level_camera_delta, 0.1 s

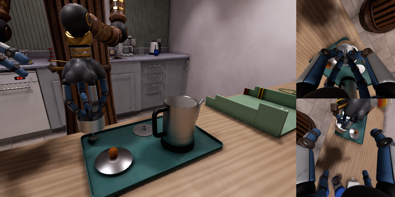R -389 113 380, 61 78 13, 9 10 -99, 195, tips 0 -110 179, 109 0 179, 0 109 179, -109 0 179. L -203 234 494, 0 100 0, -62 0 78, 27, tips 0 24 179, 24 0 179, 0 -23 179, -24 0 179. Camera 363, 0 36 93, 100 0 0

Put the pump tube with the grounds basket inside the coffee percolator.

R500500500500500500500 L500500500500500500494t500495500i495500500m500505500r505500500
